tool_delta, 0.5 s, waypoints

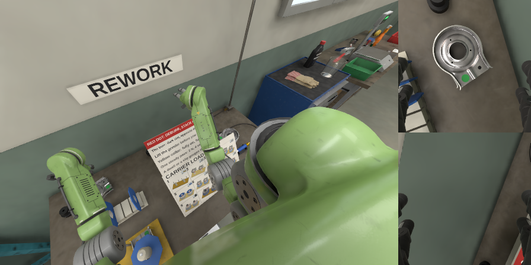R -69 506 597, -22 68 69, 68 62 -39, 126, tips 18 -74 146, 18 74 147, -18 74 147, -18 -74 147. L -542 665 202, -37 93 0, -25 -10 96, 126, tips 18 74 147, 18 -74 147, -18 -74 146, -18 74 146. Base. Camera 849, 0 80 60, 100 0 0

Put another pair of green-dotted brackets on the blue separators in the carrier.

R551517511478497585500i500500500m500500500r500500500 L507491612522467432500t500499500i500500500m500500500r500499500
